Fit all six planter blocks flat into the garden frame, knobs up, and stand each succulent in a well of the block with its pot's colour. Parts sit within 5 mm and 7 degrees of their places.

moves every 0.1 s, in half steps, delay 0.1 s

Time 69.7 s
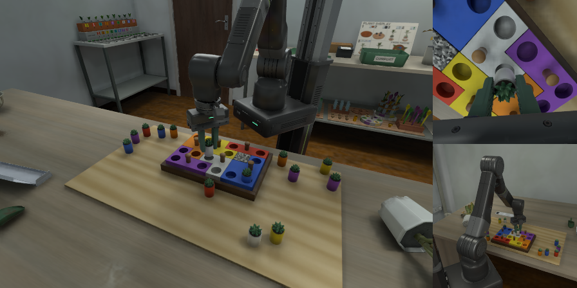C533 R493597386500600500410500457027e531464426

R501524502
R501522502
R501518502498500501513
hold
R500500503
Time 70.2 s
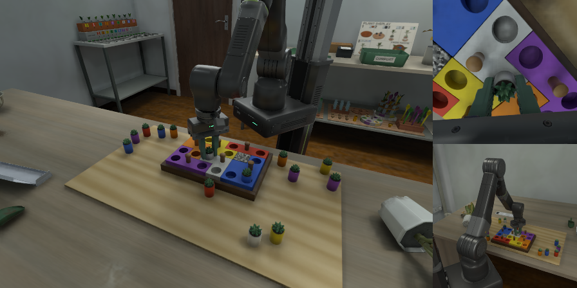C533 R494602385500600499410500457027e530466423

R500498503
hold
hold
R501480502
R501460502
R501446502
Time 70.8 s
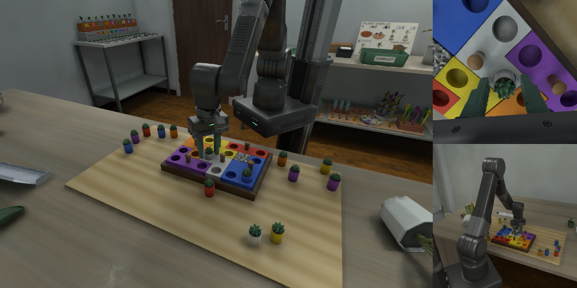C533 R494599385500600499410500457040e530465424

R502444499
R502446483502506499500
R502450465502516499503
R502464443500532500500
R504478427500548500500
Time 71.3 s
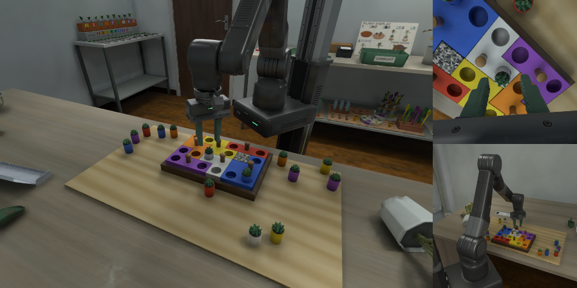C533 R494585378500600500405500469040e535461429

R503494419500556500500
R503510419500556500500
R502528428500546500500
R503540441500532500500
R502540465498518501500
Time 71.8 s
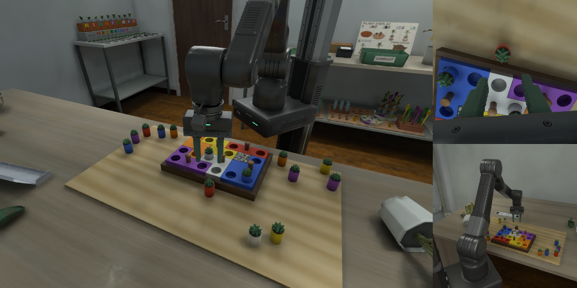C533 R495588359500600501401500511043e534468418

R501534486
R502518499497502500500
hold
R500498503
hold
